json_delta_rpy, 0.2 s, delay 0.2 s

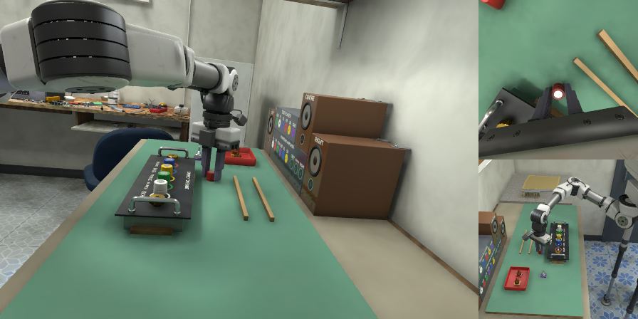R 728 54 32, -1 -1 -100, 70 -71 0, 25. Base. Camera 579 -616 272, 29 92 -27, 95 -27 12

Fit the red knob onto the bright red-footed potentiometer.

{"arm": {"position": {"x": -0.6, "y": 0.3, "z": 5.5}, "grip": 0.00}}
